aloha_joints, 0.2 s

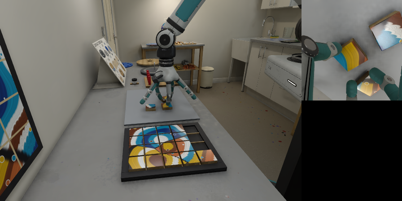R joints -1 33 109 0 37 72, 564 14 50, 0 0 -100, 33 -94 0, 56, tips 0 -36 146, 109 -35 133, 21 29 146, -21 29 146, -112 -36 130. Torso joints 710. Camera 451 714 364, 23 -88 -41, -97 -24 -4
[-0.026, 0.583, 1.908, 0.002, 0.650, 1.254, 0.35, 0.000, -0.036, 0.146, 0.109, -0.035, 0.133, 0.021, 0.029, 0.146, -0.021, 0.029, 0.146, -0.112, -0.036, 0.130, 0.710]

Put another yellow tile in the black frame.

[-0.026, 0.588, 1.909, 0.002, 0.644, 1.255, 0.36, 0.000, -0.037, 0.147, 0.112, -0.036, 0.130, 0.021, 0.030, 0.146, -0.021, 0.029, 0.146, -0.113, -0.036, 0.129, 0.710]
